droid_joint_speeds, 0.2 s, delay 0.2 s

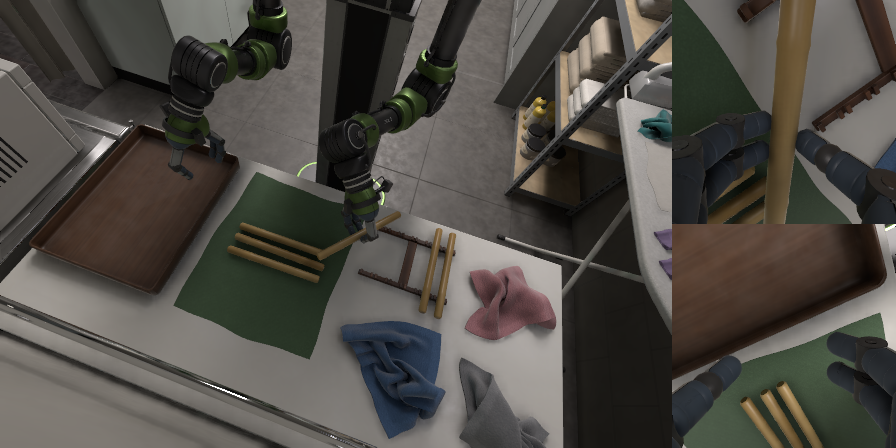R joints -3 -2 124 -15 -85 -160, 481 -227 999, 0 0 -100, -94 35 0, 60, tips 0 -39 145, 12 38 147, -12 38 147. L joints -23 -3 110 -50 -88 -114, 483 175 937, 13 17 -98, 61 76 22, 15, tips 0 16 145, 12 -16 147, -12 -16 146. Torso joints 709. Base. Camera 864 177 1628, -48 -8 -87, -32 94 9

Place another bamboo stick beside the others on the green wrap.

[0.00, 0.00, 0.00, 0.00, 0.00, 0.00, 0.53, 0.000, 0.000, 0.000, 0.000, 0.000, 0.000, 0.000, 0.000, 0.000, -0.24, 0.00, -0.04, 0.15, 0.29, -0.22, 1.00, 0.000, 0.000, 0.000, 0.000, 0.000, 0.000, 0.000, 0.000, 0.000, 0.000, 0.000, 0.000, 0.00]
